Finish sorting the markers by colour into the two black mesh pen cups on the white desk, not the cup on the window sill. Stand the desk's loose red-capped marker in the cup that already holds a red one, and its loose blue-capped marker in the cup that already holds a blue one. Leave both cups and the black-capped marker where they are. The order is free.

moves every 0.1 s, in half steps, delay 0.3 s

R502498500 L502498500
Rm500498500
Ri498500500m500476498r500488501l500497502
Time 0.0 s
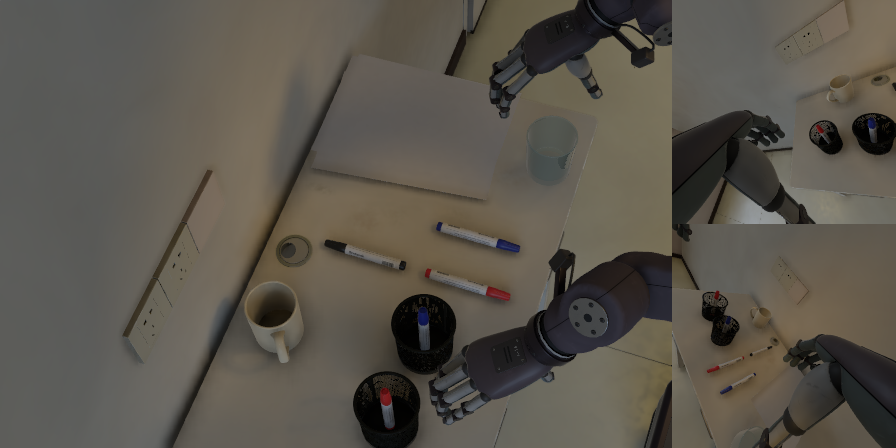C561 R549828477500600500401500486114t515476637i521609641m504609641r487610636l472611618e664751481 L523834372500600500599500514114t515524637i521391641m504391641r487390636l472389618e637756348

Ri496500500m501443479r501451491l498472508
Ri495500500m502433452r502429464l501433494
Ri496500500m502454446r504440438l505424460
Rm502482462r503470450l507453439
Rl504487453
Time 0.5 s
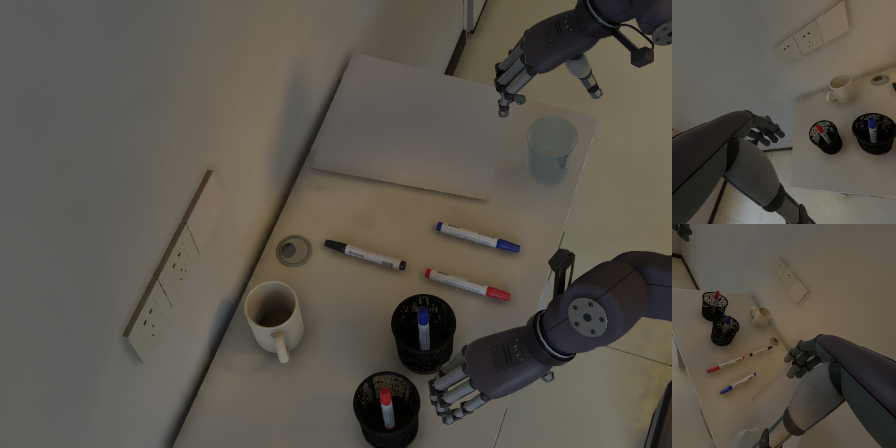C561 R549828477500600500401500486097t515476637i518609641m505567630r488577633l471593625e664751481 L523834372500600500599500514114t515524637i521391641m504391641r487390636l472389618e637756349

Rm500499495r500499492l502502482
Rt500501500i500499500r500501494l501502494
R501508494500496502500t500511502i500488500
R496522489503492503500t500513502
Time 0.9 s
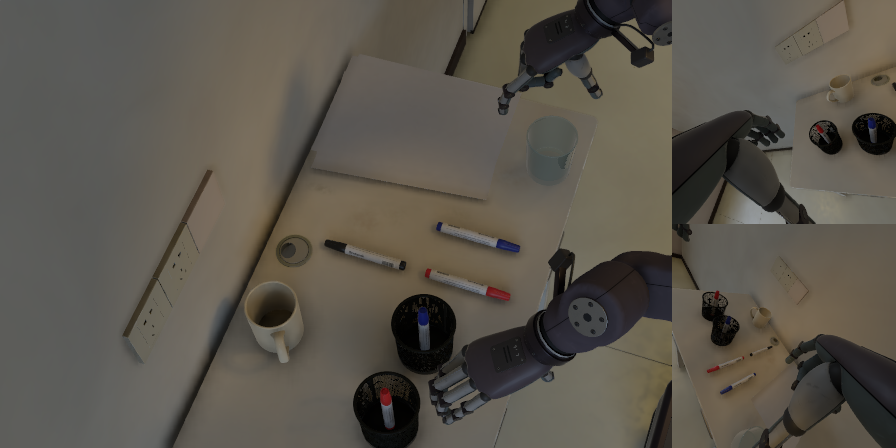C561 R549828477500600500401500486082t515475637i515609641m507535581r492531576l477531566e664751481 L523834372500600500599500514114t515524637i521391641m504391641r487390636l472389618e637756349

R486552481505482505500t500515502i500488500
R475584470509470506500i500488500
R468608464512462510500i500488500
R467622458513456512500i500488494
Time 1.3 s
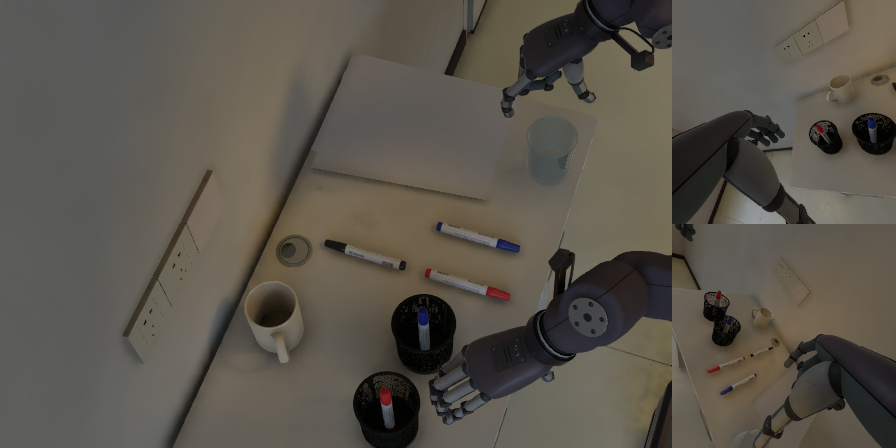C561 R548830476499600501401499483066t515485639i515598641m506535580r492532571l478532563e664751481 L523834372500600500599500514114t515524637i521391641m504391641r487390636l472389618e637756349

R467624460513454512500t500504498i500488488 L503498497
R471620461513454512500t500508496i500495493
R473616467515454511500t500511491i500497494
R477610468515454513500t500509490i500500499
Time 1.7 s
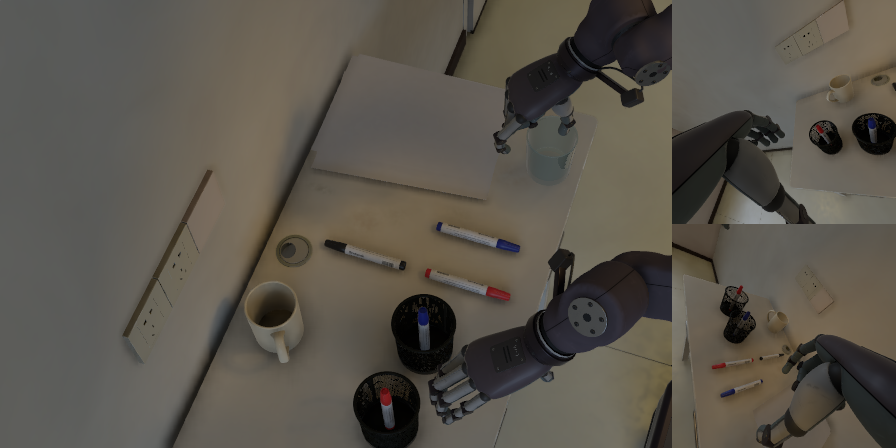C561 R543847471494600506407497463051t515493640i515583637m506535580r492532570l478532563e654752482 L523834372500600500599500514114t515524637i521391641m504391641r487390636l472389618e637757349

R480604474515454513500t500510501i500490495m500500498r500500498l500500499
R482596475513454514500t500498504i500500499m500500499r499500500l500499500
R485590479513454512500t500500495i500501499
R488584482513454512500t500507494i501497500m500500499r500500499l500500499
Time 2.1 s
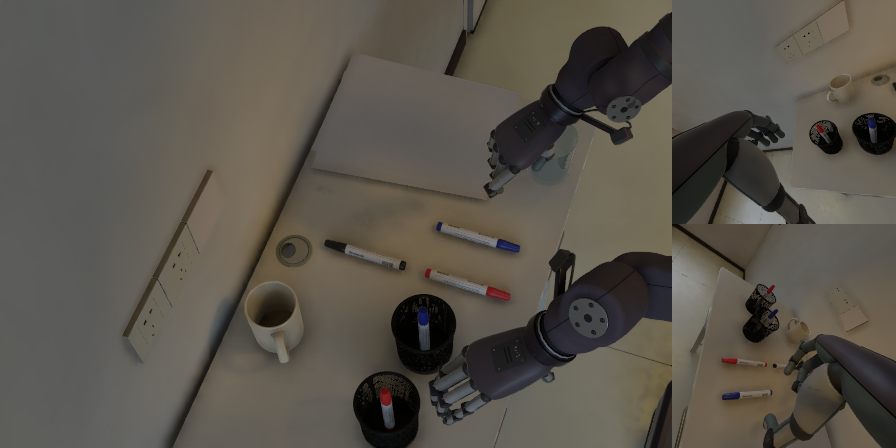C561 R538866466486598511420495440036t516505631i515578629m506535580r492532570l478532563e639755483 L523834372500600500599500514114t515524637i521391641m504391641r487390636l472389618e637756348

R493576485513454512500t500518493i501486496m500500496r500500496l500500497
R496568489513454512500t499500500i500499500m500500501r501500500l500501500
R498556492513456512500t499493498i499508501r500500502l500500502
R501544496511460512500l500500502
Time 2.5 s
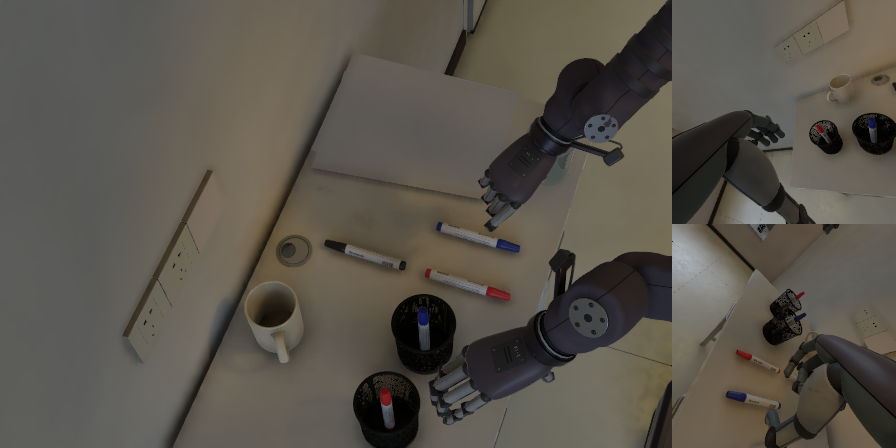C561 R534880463476596514438496422028t516511629i516573628m506535579r491532569l478532562e627763490 L523834372500600500599500514114t515524637i521391641m504391641r487390636l472389618e637756348

R502530498508470509500t500495498
R502520500505480505500
R502510498
hold
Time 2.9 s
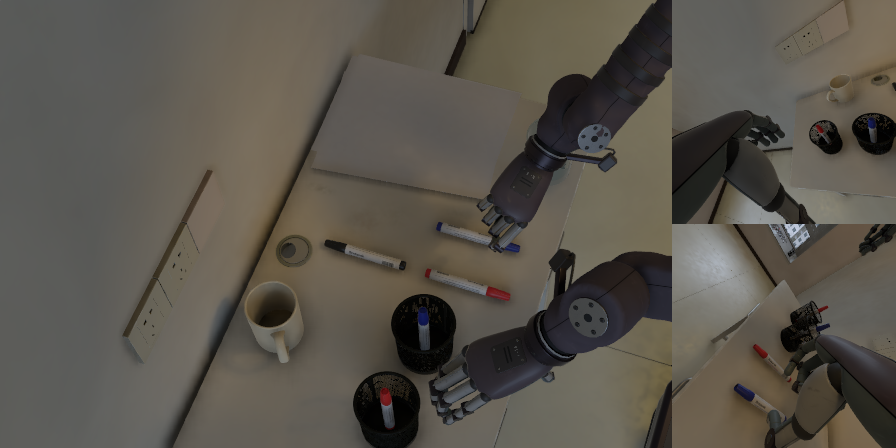C561 R533890462467593514459499409033t515508628i515577628m506535580r491532570l478532563e622771499 L523834372500600500599500514114t515524637i521391641m504391641r487390636l472389618e637756348

hold
hold
hold
hold
